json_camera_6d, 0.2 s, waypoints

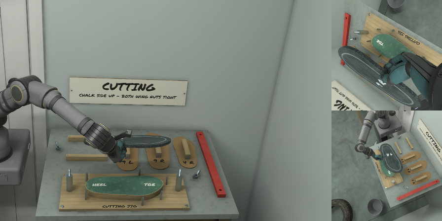R -146 123 1631, 23 -30 93, 2 95 30, 4, tips 14 27 104, 18 44 103, 5 44 104. Base. Camera 1095, 9 -87 -48
{"arm": {"position": [-0.146, 0.123, 1.631], "rotation": [0.973, 0.053, -0.224, 0.017, 0.954, 0.300], "gripper": 0.004, "thumb": [0.014, 0.027, 0.104], "index": [0.018, 0.044, 0.103], "middle": [0.005, 0.044, 0.104]}, "base": [0.000, 0.000, 0.000]}

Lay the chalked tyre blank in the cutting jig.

{"arm": {"position": [-0.149, 0.211, 1.619], "rotation": [0.972, 0.056, -0.227, 0.017, 0.951, 0.308], "gripper": 0.000, "thumb": [0.017, 0.063, 0.083], "index": [0.017, 0.028, 0.095], "middle": [0.004, 0.035, 0.099]}, "base": [0.000, 0.000, 0.000]}
